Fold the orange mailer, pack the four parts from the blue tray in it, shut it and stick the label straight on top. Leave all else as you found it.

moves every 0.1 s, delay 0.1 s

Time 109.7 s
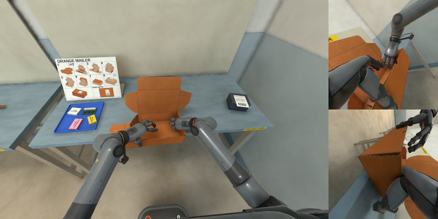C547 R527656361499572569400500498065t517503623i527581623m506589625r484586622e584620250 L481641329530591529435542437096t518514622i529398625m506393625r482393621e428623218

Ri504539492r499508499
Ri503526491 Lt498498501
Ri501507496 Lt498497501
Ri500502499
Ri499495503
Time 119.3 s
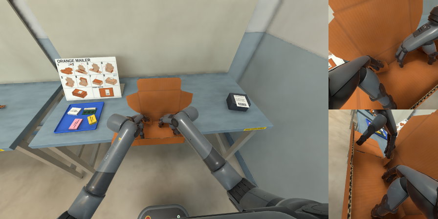C547 R508658354499600502419498559084t516494623i528595625m506594624r483597621e569621263 L474648347528596498492501400096t517513622i529396624m506393625r482393621e433624241

L501493503t500495502i500505501m500506500r501506500
L501478503t500490502i499510501m500511500r501511500
L498470499501503501500t500489501i499513500m500512500r501511500
L492472493504509502500t500489500i499510499m500512500r501511500
L488481488507513502500t500489500i499509500m500512500r501511500
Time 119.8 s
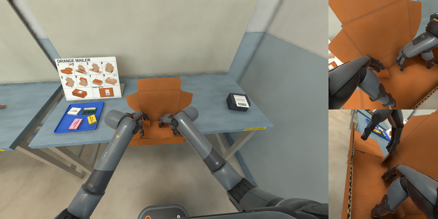C547 R508658353499600502419498559085t516494623i528596625m506594624r483597621e569621262 L473640346527596499491502400082t517504624i528407625m506403625r483403621e432624243

L487491486508515502500t500488500m500512500r501511500
L486496485508516502500t500494500i500505500m500505500r500504500
L486498485508516502500t500496500i500503500m500505500r500505500
L486499485508516502500t500501500i500499500m500501500
L486499485508516502500t500494500i500502500m500503500
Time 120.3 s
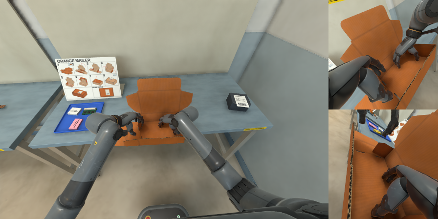C547 R508658354499600502419498559085t516494623i528596625m506594624r483597621e569621263 L465633336524597508461517410057t517490624i527417625m506417625r484416621e417620231

L486503484507516502500t500499500m500501500
L487511483504516502500t500496500m500502500
L491520486500513500500t500489499i500507499m500504499
L497529494496509498500t500499500i500501500m500500499
L501527507494506498500t500503500m500499500
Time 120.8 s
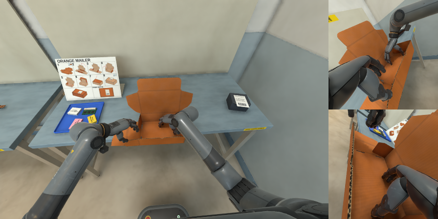C547 R508658354499600503419498559085t516494623i528596625m506594624r483597621e569621263 L459637327524597511439524425048t517485624i527420625m506420624r484418621e409616223

L503516520496505499500
L506506528498507499500
L508502528500509498500
L512500526501510498500
L517500523501510498500t499498500
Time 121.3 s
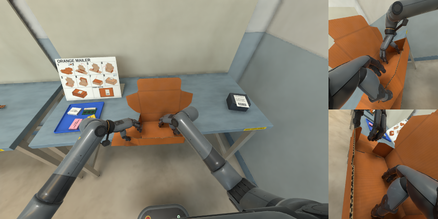C547 R508658354499600502419498559085t516494623i528596625m506594624r483597621e569621263 L461644335528596502429522433053t517489624i527419625m506419624r484418621e408615236

L521500520501509499500
L524500516500507500500t499497500
L527501511498505500500t499496500
L527502506496504500500
L527503501493504500500e513502515
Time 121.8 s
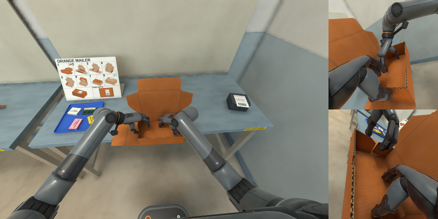C547 R508658353499600502419498559085t516494623i528596625m506594624r483597621e569621263 L473644343529596498420523444053t516489624i527419625m506419624r484419621e411614250

L525504496490503499500t501497500
L523503492489502498500
L520504489491501499500
L514503490494501500500
hold
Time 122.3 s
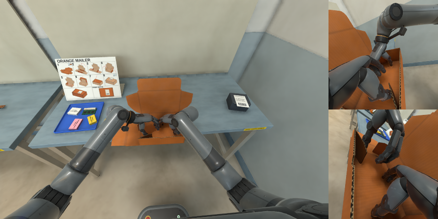C547 R508658353499600502419498559085t517494623i528596625m506594624r483597621e569621262 L486644339530593482418516445051t516487624i527419625m506419624r484419621e417615256

L501502501t502499500
hold
Lt502500500
hold
L500494503t501506500i500495500m500495500r500495500
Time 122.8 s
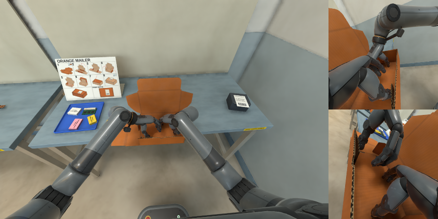C547 R508658353499600502419498559085t516494623i528596625m506594624r483597621e569621263 L487645337530593479417515446050t517486624i527419625m506419624r484419621e417615256

L500480503t501513500i501489500m500489500r499490500
L491473502500498500500t501521499i501485500m500485500r499485500
L476476500501495499500t501520499i501484500m500483500r499484500
L462486499502493497500t500519497i501485499m500484500r499486500
L452496498502492496500t499508498r499490500
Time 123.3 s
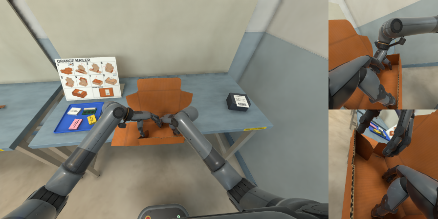C547 R508658353499600502419498559085t517494623i528596625m506594624r483597621e569621262 L482635337531593482419516443086t518506623i528403625m506403625r483403622e413614255

L448501498502491496500t499502499
L447503498503490496500e488500467
L448505495503490496500e492501465
L450509491503489496500e495501462
L456515483504488496500e501502454
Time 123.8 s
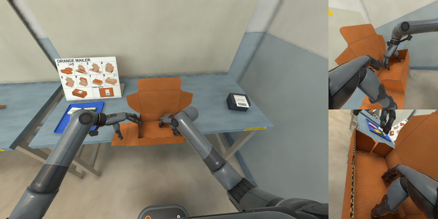C547 R508658354499600502419498559085t517494623i528596625m506594624r483597621e569621263 L452634333541591495434527430096t517513622i529395624m506393625r482393621e405614233

L466523473505487495500
L475529465505486494500
L482531461504486495500
L486533460504486495500
L487534461504486495500
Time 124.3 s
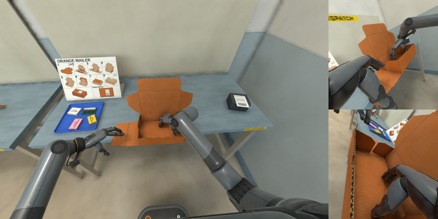C547 R508658354499600502419498559085t516494623i528596625m506594624r483597621e569621263 L438645318548587514455538419096t517513622i529395624m506393625r482393621e413614207

L489536470504487495500
L493541485504489495500
L496544499504490496500
L498545508503490496500
L500539514502492497500
